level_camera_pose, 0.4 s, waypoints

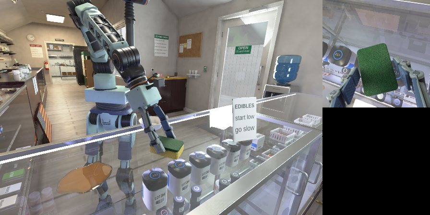R 17 233 445, 45 87 -21, -43 0 -90, 75. Camera 1235, 1 27 96, 100 -2 0
R504558361545587479457500410075

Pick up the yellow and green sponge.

R504558361545587479457500410045
